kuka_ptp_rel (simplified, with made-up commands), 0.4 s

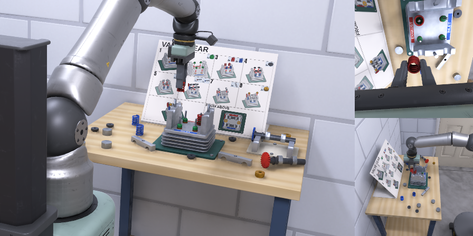R joints 3 46 -5 59 4 75 82, 693 -66 180, 0 0 -100, -100 -1 0, 23. Torso joints 518. Camera -808 -461 545, 92 24 -29, 28 -96 8

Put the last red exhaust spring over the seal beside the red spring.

PTP_REL {A1 1.81, A2 -0.89, A3 -0.32, A4 7.88, A5 0.31, A6 -6.96, A7 -2.61}
GRIP(0.5)
